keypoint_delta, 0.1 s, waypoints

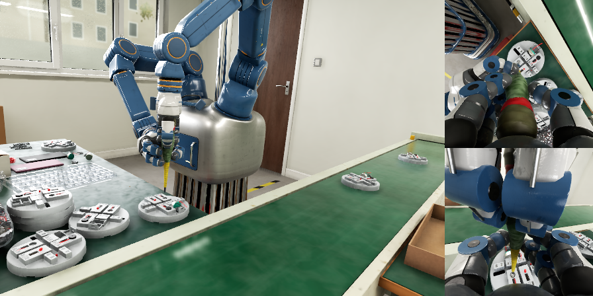R -133 218 767, 44 12 -89, -89 -6 -45, 16, tips 0 -24 116, 15 19 116, -15 12 119. L -125 170 758, 0 100 0, 14 0 -99, 17, tips 0 23 114, 17 -19 116, -18 -15 115. Camera 360, 2 24 97, 100 -8 0

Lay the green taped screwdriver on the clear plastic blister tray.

R500500500486499492514501507t500516492i500489494m501484490 L501499500497500515501500485t501491497i486510494m513506496
